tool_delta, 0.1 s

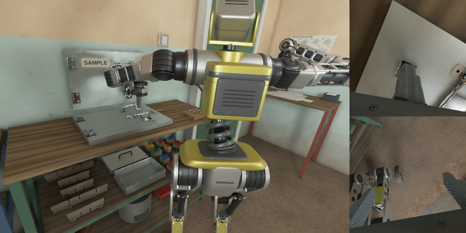R 546 160 904, 0 100 0, 100 0 2, 110. L -214 365 1100, 0 100 0, 81 0 -58, 0. Base. Camera 415, 2 36 93, 100 -6 0

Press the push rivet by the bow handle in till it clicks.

L500500501500500500501 B500500500
